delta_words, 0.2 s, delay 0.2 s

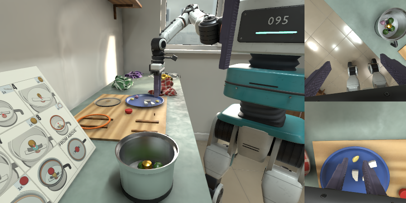R 32 268 890, 0 100 0, -26 0 -97, 37. L 185 33 265, 0 100 0, -75 0 66, 128. Base. Camera 334, 0 33 94, 100 -1 0

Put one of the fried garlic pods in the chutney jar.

R down 30 near 1 cw 9 close 3 L right 0 B500500500
